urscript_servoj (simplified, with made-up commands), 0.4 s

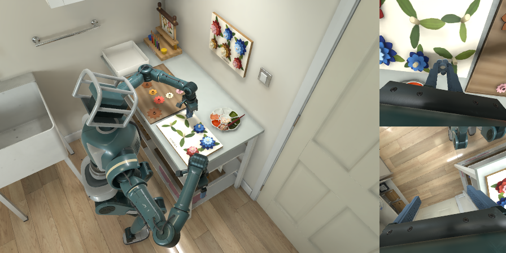R joints 109 81 -88 124 -75 105 -135, 331 -338 182, 0 1 -100, -1 100 1, 110. L joints 90 33 -86 90 91 -95 63, 497 142 102, -1 0 -100, -9 100 0, 21. Torso joints 308. Base. Camera 56 -840 1335, 26 57 -78, 92 -39 2
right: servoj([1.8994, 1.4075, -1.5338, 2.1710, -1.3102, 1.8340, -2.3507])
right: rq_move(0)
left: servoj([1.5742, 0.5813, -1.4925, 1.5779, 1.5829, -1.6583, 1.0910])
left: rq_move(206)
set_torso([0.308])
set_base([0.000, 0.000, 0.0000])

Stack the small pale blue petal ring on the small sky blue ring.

right: servoj([1.9019, 1.4063, -1.5317, 2.1690, -1.3068, 1.8369, -2.3503])
left: servoj([1.5799, 0.5289, -1.4968, 1.5296, 1.5799, -1.6545, 1.0901])
left: rq_move(218)
set_torso([0.307])
set_base([0.000, 0.000, -0.0001])
